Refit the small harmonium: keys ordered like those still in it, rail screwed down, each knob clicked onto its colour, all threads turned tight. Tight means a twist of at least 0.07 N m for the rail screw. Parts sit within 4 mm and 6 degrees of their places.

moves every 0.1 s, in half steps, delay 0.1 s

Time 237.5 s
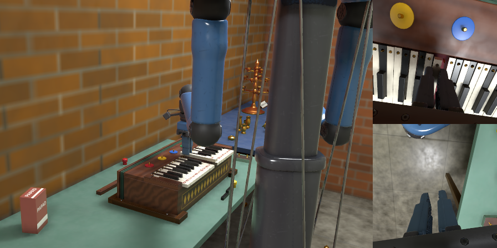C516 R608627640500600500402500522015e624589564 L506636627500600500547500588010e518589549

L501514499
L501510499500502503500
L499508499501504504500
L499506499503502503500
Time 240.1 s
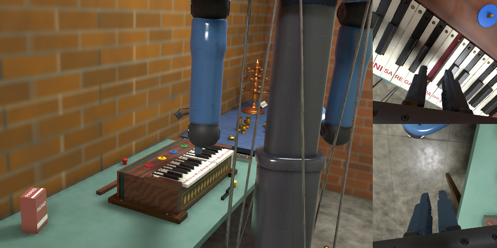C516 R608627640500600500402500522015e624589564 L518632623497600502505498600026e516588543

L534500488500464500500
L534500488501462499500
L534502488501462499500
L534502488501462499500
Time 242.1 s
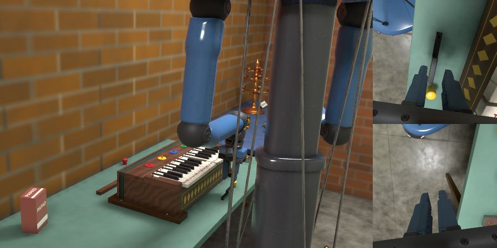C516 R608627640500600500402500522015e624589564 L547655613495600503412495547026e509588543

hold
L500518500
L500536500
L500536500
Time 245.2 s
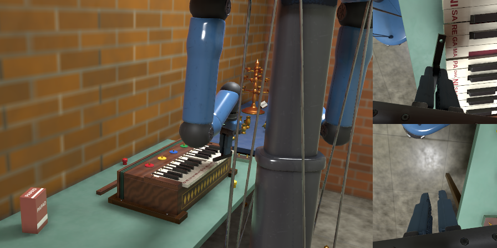C516 R608627640500600500402500522015e624589564 L541630615497600502429496570010e511588543

L473494510500536500500
L473496510499538499500
L473498510497538500500
L473498510499538501500
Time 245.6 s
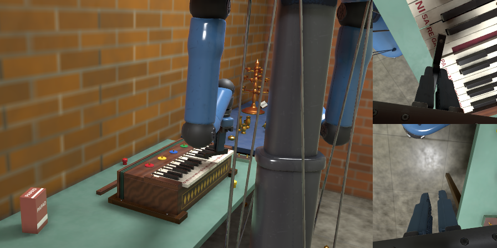C516 R608627640500600500402500522015e624589564 L535627618498600501455498589010e513588543

L475498509500538500500
L473498510499538499500
L473498510499536499500
L475498512500536500500
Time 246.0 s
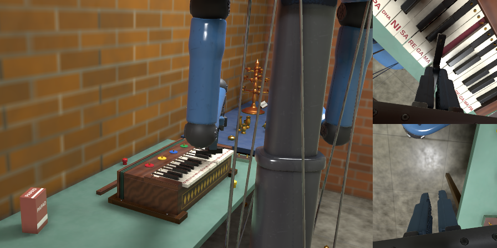C516 R608627640500600500402500522015e624589564 L529627620499600501483499598010e514589544

L475500512500538500500
L473500510500538500500
L473500510500538500500
L475500509500538500500
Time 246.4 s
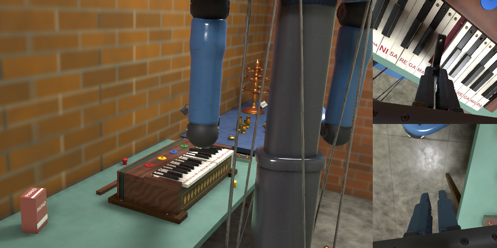C516 R608627640500600500402500522015e624589564 L523627623500600501511499599010e516589545

L475500509499536499500
L476500510499534499500
L480506509500528500500
L486512506500520500500
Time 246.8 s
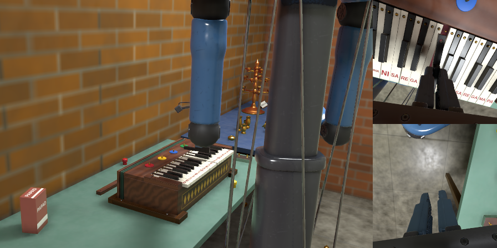C516 R608627640500600500402500522015e624589564 L517627625501600500538500592010e517589548

L493516502500512500500
L497514500
L499508499
hold
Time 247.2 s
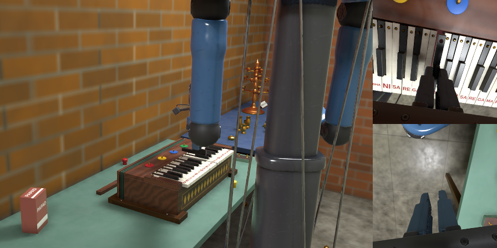C516 R608627640500600500402500522015e624589564 L515630626501600500548500588010e517589548

hold
hold
L500506500
L500512500
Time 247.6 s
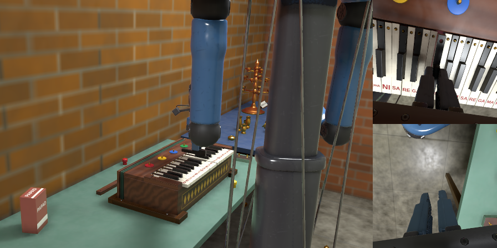C516 R608627640500600500402500522015e624589564 L515631626501600500548500588010e517589548

L500516500
L500518500
L500518500
L500514500
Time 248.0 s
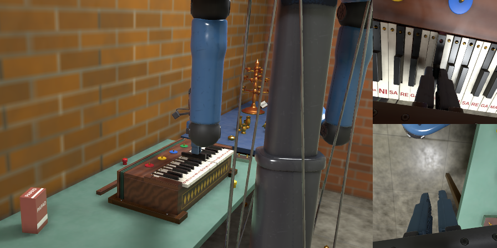C516 R608627640500600500402500522015e624589564 L515635626501600500548500588010e517589547

L500510500497500494500
L499506501493500487500
hold
L499502501499500496500
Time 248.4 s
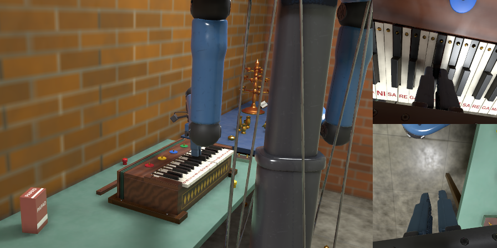C516 R608627640500600500402500522015e624589564 L515637626506600497548500588010e517589549

hold
hold
hold
L500498500500500500510
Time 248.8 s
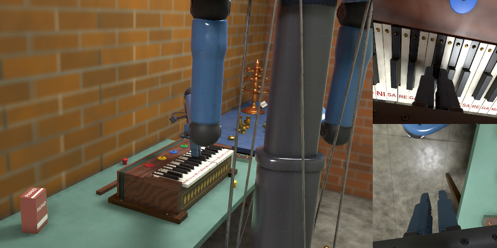C516 R608627640500600500402500522015e624589564 L515637626507600496548500588010e517589549

L500500500500500500504
hold
hold
hold
hold
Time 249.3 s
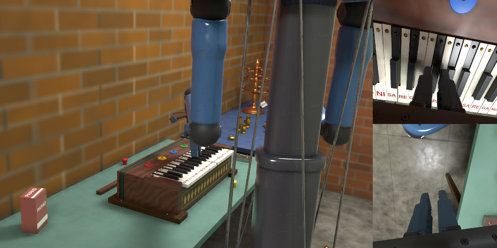C516 R608627640500600500402500522015e624589564 L515637626507600496548500588014e517589549

hold
hold
L500486500
L499474499
L492470503500494500500
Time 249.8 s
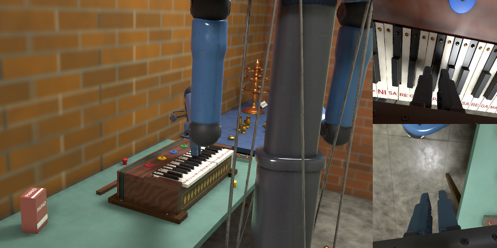C516 R608627640500600500402500522015e624589564 L515635626507600496548500588014e517589549

L483470509500486500522
L470480513500478500500
L459492519501470501500
L452500523501466501500
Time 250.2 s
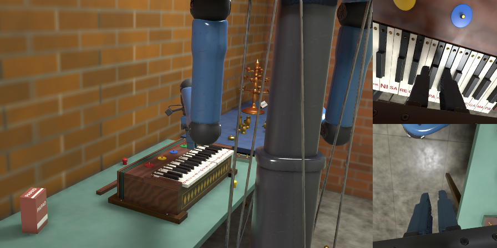C516 R608627640500600500402500522015e624589564 L510630628508600498536499593028e517589552

L449502523503464500500
L451502522501462499500
L449500523501462499500
L449502523503462500500
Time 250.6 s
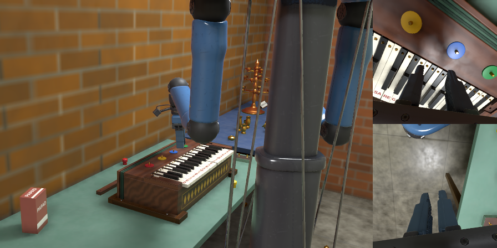C516 R608627640500600500402500522015e624589564 L499630634508600501508498600036e516589557

L449502523503462500500
L449502523501462499500
L449502523501464499500
L449502523501464499500
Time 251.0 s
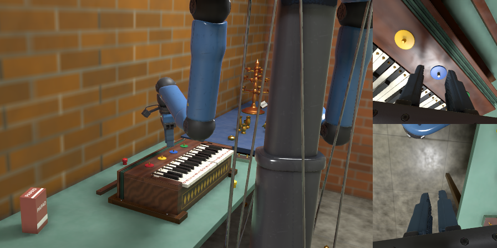C516 R608627640500600500402500522015e624589564 L487631639509599505478497598036e514589563

L449502523501462499500
L449500523503462497500
L449502523503464497500
L449504523501464496500
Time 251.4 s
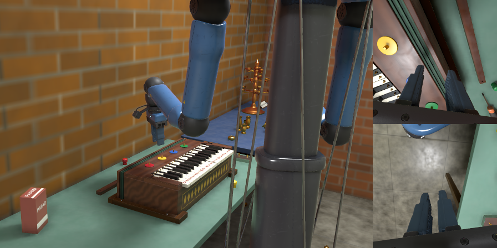C516 R608627640500600500402500522015e624589564 L476632645509599509451496587036e509588570

L449504523501462496500
L451516522501462496500
L451532522501462496500
L451546522501464496500
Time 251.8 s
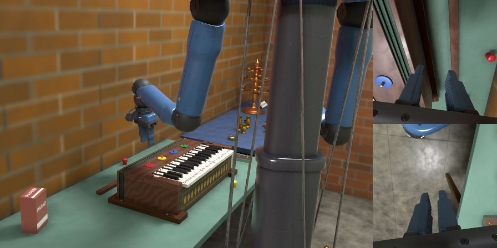C516 R608627640500600500402500522015e624589564 L465635650510599513428498569036e504586576

L451556522503466497500
L461554518503472497500
L473546513503480497500
L486530506501488499500
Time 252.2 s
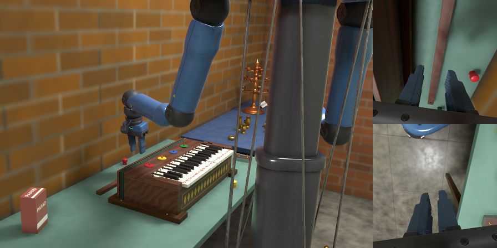C516 R608627640500600500402500522015e624589564 L456645654509598516414500552036e498584581

L496516501
hold
L500500500
hold
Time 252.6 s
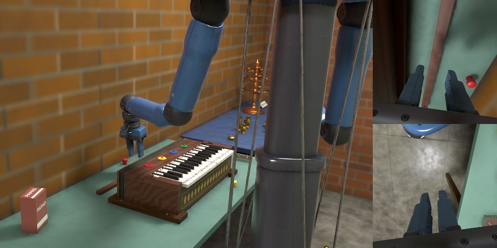C516 R608627640500600500402500522015e624589564 L454650655509598517412500547036e497583582

hold
L500530500
L500558500
L500562500
L500552500
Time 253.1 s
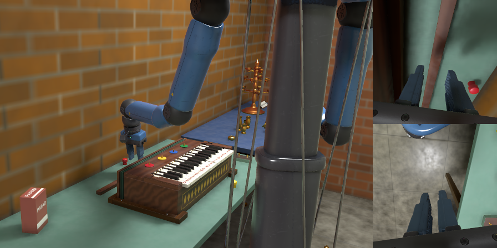C516 R608627640500600500402500522015e624589564 L454656655509598517412500547036e496583583

L501542499
L500530500
L500520500
L501512499
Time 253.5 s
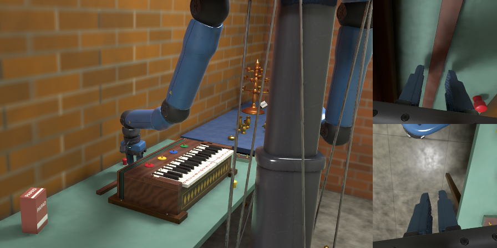C516 R608627640500600500402500522015e624589564 L454666655509598517412500547036e494581586

L500506500
hold
hold
hold
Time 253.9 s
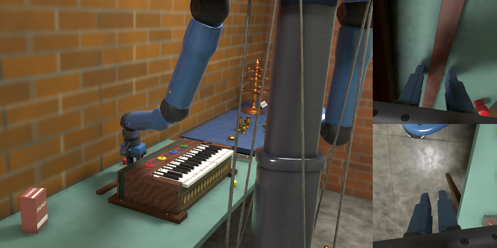C516 R608627640500600500402500522015e624589564 L454668655509598517412500547036e494581586

L501500499500500500464
hold
hold
hold
hold
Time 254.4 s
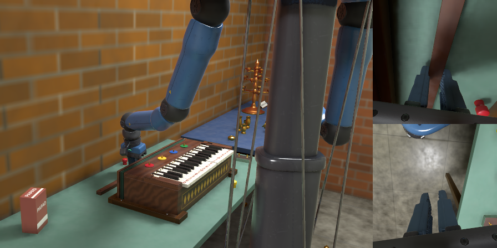C516 R608627640500600500402500522015e624589564 L454668655509598517412500547021e494581586

hold
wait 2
L500486500
L500472500
L504458496
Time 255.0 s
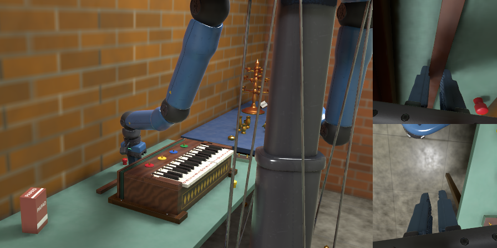C516 R608627640500600500402500522015e624589564 L454666655509598517412500547021e494581586

L513442493
L522424488499500499500
L532414481
L539410480497502497500
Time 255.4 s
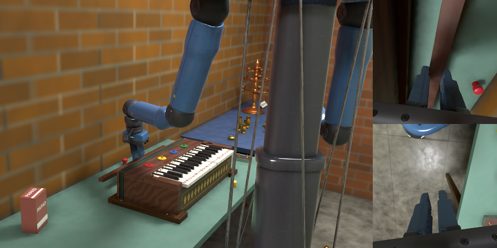C516 R608627640500600500402500522015e623589564 L457652653509598517412500547021e498584580

L544410478499502496500
L552422472499500496500
L565440465497500494500
L579464459497500494500
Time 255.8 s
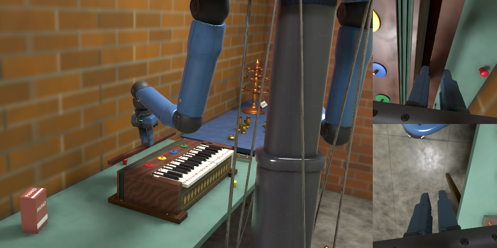C516 R608627640500600500402500522015e624589564 L468633647511598516412503547021e505587573

L588482455497500494500
L595492451496500493500
L594496449496500493500
L593498451497500494500
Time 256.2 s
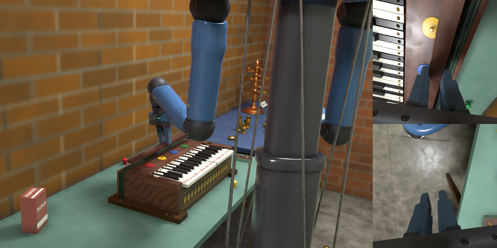C516 R608627640500600500402500522015e624589564 L488629637515598513412507547021e514589562

L588502452498500493500
L570506462498502493500
L551508474
L527510487497500497500
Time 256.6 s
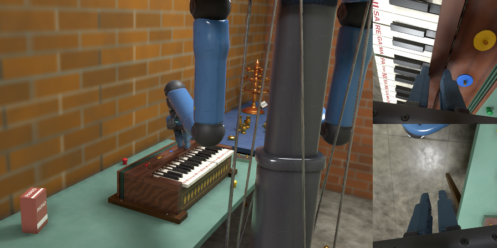C516 R608627640500600500402500522015e624589564 L505630627519598512413511547021e520589548

L510510496
hold
L500502500
hold
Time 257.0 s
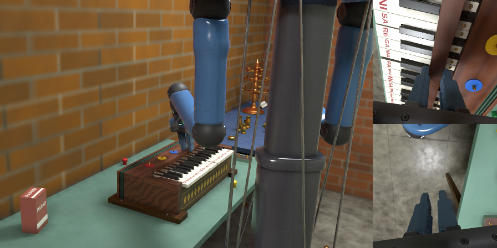C516 R608627640500600500402500522015e624589564 L507632626520597511412513547021e520589545

hold
L497508497499500501500
L497516494497500503500
L499518496
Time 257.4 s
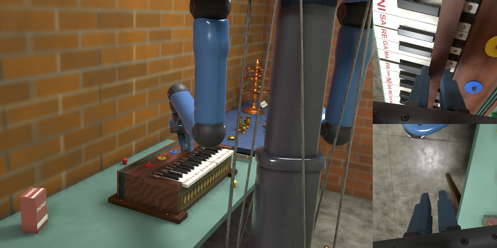C516 R608627640500600500402500522015e624589564 L507633626519598510412512547021e520589545

L500514500
L500508503
L503502506
hold
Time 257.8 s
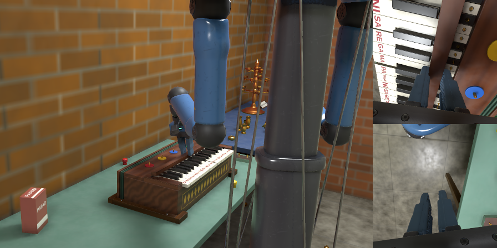C516 R608627640500600500402500522015e624589564 L507636626518598510412512547021e520589545

L501500501
L500504500501500499500
L500506500504500499500
L497504500
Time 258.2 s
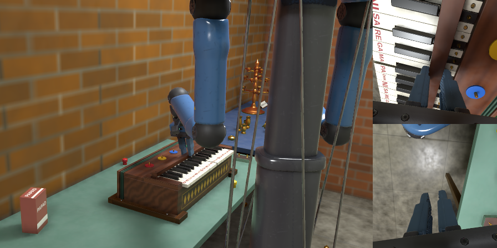C516 R608627640500600500402500522015e624589564 L507637626519598511412512547021e520589545

L496500501
L496500501501500501500
L496500501501500504500
L499502501506500511500
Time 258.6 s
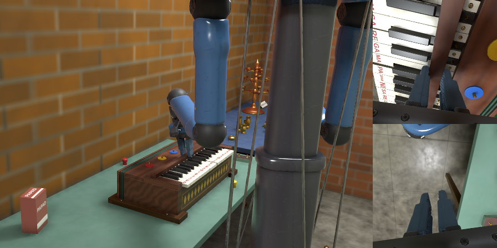C516 R608627640500600500402500522015e624589564 L506637627518598512412511547021e521589544

L500502500510500518500
L501502499509500514500
L501502499
hold
